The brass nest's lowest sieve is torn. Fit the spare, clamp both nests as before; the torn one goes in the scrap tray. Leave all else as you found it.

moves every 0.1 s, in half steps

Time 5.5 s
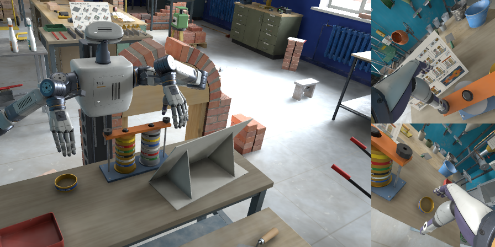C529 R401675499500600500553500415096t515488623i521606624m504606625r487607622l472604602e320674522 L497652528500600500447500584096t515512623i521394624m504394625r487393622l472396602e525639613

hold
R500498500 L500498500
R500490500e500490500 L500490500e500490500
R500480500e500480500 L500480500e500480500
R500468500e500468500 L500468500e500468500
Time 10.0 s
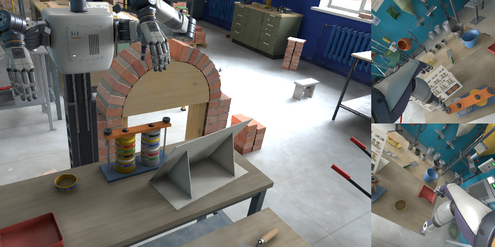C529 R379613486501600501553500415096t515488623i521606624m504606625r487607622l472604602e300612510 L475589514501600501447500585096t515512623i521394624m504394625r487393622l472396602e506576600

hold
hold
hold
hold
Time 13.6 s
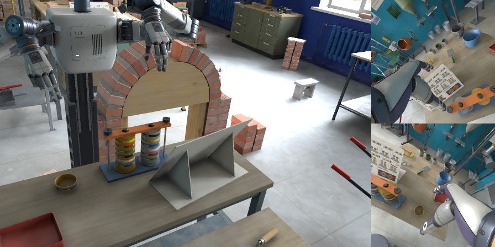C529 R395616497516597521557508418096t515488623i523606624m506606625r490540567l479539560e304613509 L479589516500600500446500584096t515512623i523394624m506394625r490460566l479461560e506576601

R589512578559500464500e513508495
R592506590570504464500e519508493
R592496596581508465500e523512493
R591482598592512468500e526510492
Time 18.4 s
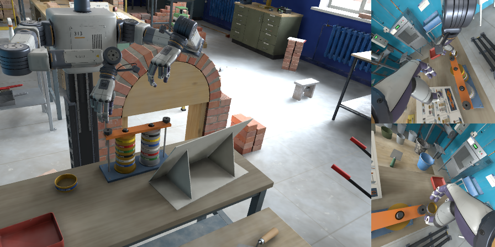C529 R437644507500600501482501402047t515516625i524577625m506577625r490540567l479539560e363594502 L484612526500600500572499569046t515484624i524423625m506423625r490460566l479461560e514598614

R501514498497594501500t501512498i499493499m500494498r500500497l500501498e579404535 L516562527500604500500t501488498i499507499m500506498r500500498l500500498e481534465
R499520502499594502500t500503500i500498500m500498500r500500499l501500500e575436538 L515566529500604500500t500497500i500502500m500502500r500500499l501500500e478536457
R498524499500588500500t500498500i500502500m500501500e566450538 L518568528500604500500t500502500i500498500m500499500r500500501l500500501e477520456
R498532499500580500500r500500501l500500501e557468534 L515574529500606500500r500500501l500500501e481500460
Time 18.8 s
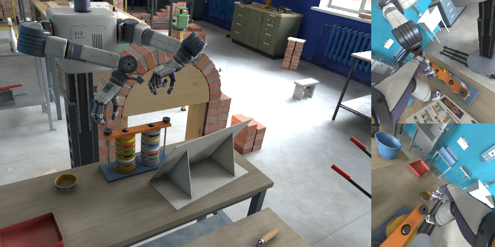C529 R437648507500600500430500429041t515519624i524575625m506575625r490540565l479539559e377579509 L487625532500600499600500508040t515481624i524425625m506425625r490460566l479461560e511603607

R499536497500562500500e542496524 L517574530501604498500e482476467
R500536500500544500500i500501500e527516513 L516572532501604498500i500499500e484458468
R500524500500524500500 L518572533501604498500e486454469
R499510502 L517570530500604500500e485454471
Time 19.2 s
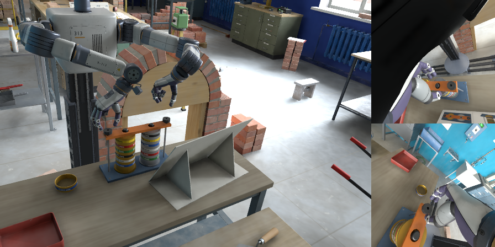C529 R437653507500600500414500449044t515517624i524576625m506576625r490540566l478539559e383580512 L490637537500600500587500451044t515482624i524424625m506424625r490460566l478461560e508598601

Re498502499 L516572527500604500500e481454469
L512568521501600498500e479454470
R500500500 L507560512501590498500e478462472
L504548506500572500500e482482476
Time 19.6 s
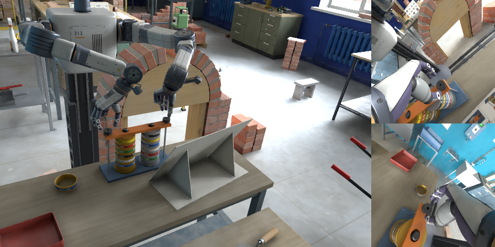C529 R437653507500600500414500450044t515517624i524576625m506576625r490540566l478539559e383580512 L492650541500600500540499408044t515483624i524424625m506424625r490460566l478461560e505590595

L502530501500544500500
L500514500500520500500
hold
hold
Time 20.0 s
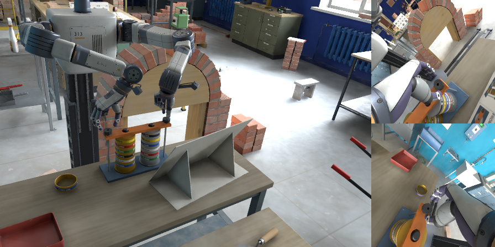C529 R437653507500600500414500450044t515517624i524576625m506576625r490540566l478539559e383580512 L493654541500600500521500402044t515483624i524424625m506424625r490460566l478461560e503589593

hold
R500512500t500503500i500499500m500499500 L500510500t500497500i500501500m500501500
R501524498t500508500i500497500m500497500r500501498l501500498 L500522500t500493500i500503500m500503500r500500498l500500498
R501532498t500502500i500499500m500499500r499500500l501500500 L500532500t500498500i500501500m500501500r499500500l501500500
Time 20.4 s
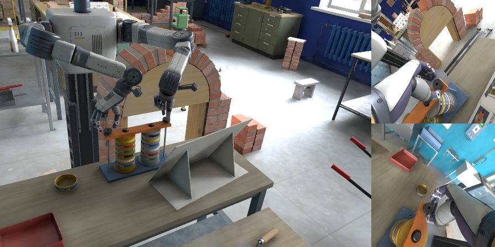C529 R437655507500600500414500450040t515520624i524575625m506575625r490540565l479539559e383581512 L492655542500600500521500402040t515480624i524425625m506425625r490460566l478461559e503590593

R503530499t500498500r500500501l500500501 L501532498t500502500
R500520500i500501500 L501520498i500499500r500500501l500500501
L500508500
hold
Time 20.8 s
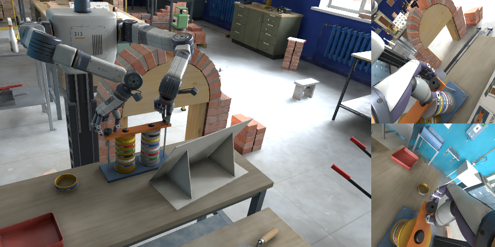C529 R438659507500600500414500450042t515519624i524575625m506575625r490540566l478539560e384584512 L493659541500600500521500402041t515481624i524425625m506425625r490460566l478461559e503592593

R500500500t500505500i500495500m500496500 Lt500495500i500505500m500504500
hold
Rt500505500i500495500m500496500 Li500505500m500504500
Rt500504500i500495500m500496500 Lt500496500i500505500m500504500
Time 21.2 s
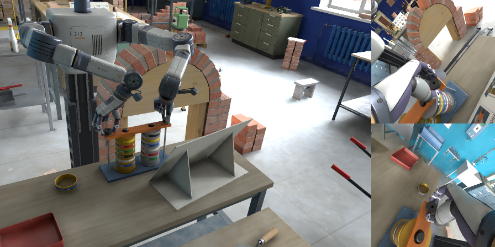C529 R438659507500600500414500450032t515523624i524569625m506571625r490540566l478539560e384584512 L493659541500600500521500402032t515477624i524431625m506429625r490460566l478461560e503593593

Rt500504500i500495500m500496500 Li500505500m500504500
Rt500498500i500495500m500496500 L500500500t500501500i500502500m500504500
Rt500498500i500501500m500495500 Li500499500m500504500
Rt500506499i499497499m500499499r500500499l500500499 Lt500499500i500502500m501500500
Rt501516497i499493498m500495498r500500497l501500498 Lt501490498i499506498m500503498r500500499l501500499
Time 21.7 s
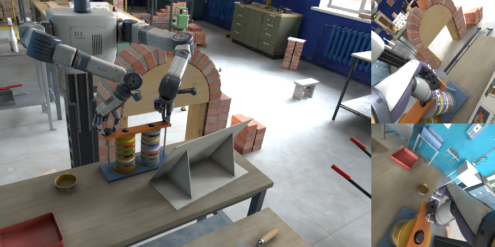C529 R437659507500600500414500450029t515523624i524567625m506567625r490540566l478539560e384584512 L493659541500600500521500402030t515477624i524432626m506432625r490460566l478461560e503593593

Rt501518496i499491498m500494497l501500497 Lt501483496i499510497m500507497r500500497l501500497
Rr500500497 Lt501486497i499508498m499506498
Rt501516496i499491498m500492498r500500497l501500497 Lt501485496i499509498m500507498r500500497l501500497
R500502500t501517496r500500497 L500500500r500500497l501499497
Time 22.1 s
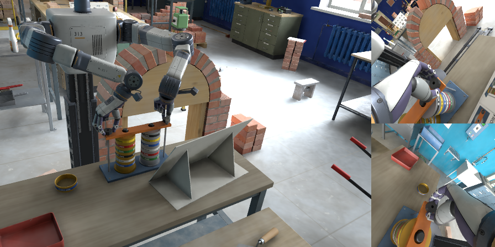C529 R438659507500600500414500450027t515525624i524566625m506567625r490540562l479539556e384584512 L493659541500600500521500402026t515475624i524433625m506433625r490460563l479461556e503593593

Ri499490497m500492497r500500497l500500498 Lr500500497
Rt501518495r500500497l500500498 Lr500500497l500500498
Rt501519494m499491496l500500498 Lr500500497l500500498
Rt501522494i498489497m499490497r500501498l500501498
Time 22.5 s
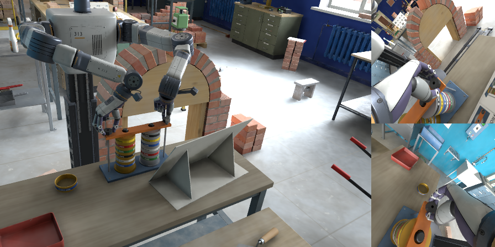C529 R438660507500600500414500450026t516525624i524566625m506567625r491540559l479540553e384584512 L493660541500600500521500402026t515475624i524433625m507433625r490460559l479460553e503593593

Rt501523493m499490496l500501498
R500500500500474500500r499501498 L500500500500474500500t502485497r500499498l500499499
R500500500500430500500m500490496r499501499l500501499e474468490 L500500500500428500500e515510520
R500500500500390500500i498488496 L500502500500388500500t503484496l500499499
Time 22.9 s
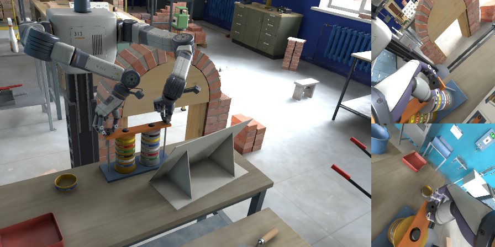C529 R438660507500600500430500428026t516526624i524566625m506566625r490541557l478541551e382582511 L493659541500600500547500412026t514475624i524434625m507433625r491460557l479459552e504594594

R500500500500372500500e436452476 L500500500500370500500t503481495i498510497m499508497r499498499l500499499e540512561
R498502499500368500500r500501499 L500502500499368502500t504479494i498511497m499509497
R498500499500368500500e409464473 L500500500499368502500t504478493m499509497e551502599
R500500500500368500500 L500500500499368502500r500499499
